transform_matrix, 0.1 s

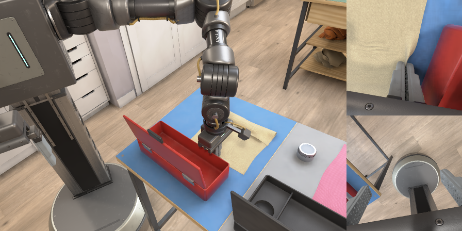R 455 37 1077, 0 0 -100, 0 -100 0, 110. L 427 498 813, 0 2 -100, 37 -93 -2, 2. Base. Camera 846 236 1444, -70 23 -67, 41 91 -11
right matrix: 1.000 0.000 0.000 0.455 0.000 -1.000 0.000 0.037 0.000 0.000 -1.000 1.077; gripper: 0.110
left matrix: 0.930 0.368 -0.004 0.427 0.368 -0.930 0.016 0.498 0.002 -0.016 -1.000 0.813; gripper: 0.002
base: 0.000 0.000 0.000

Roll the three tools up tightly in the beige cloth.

right matrix: 1.000 0.000 0.000 0.455 0.000 -1.000 -0.001 0.037 0.000 0.001 -1.000 1.077
left matrix: 0.930 0.367 0.002 0.428 0.367 -0.930 -0.006 0.497 -0.001 0.006 -1.000 0.814; gripper: 0.000
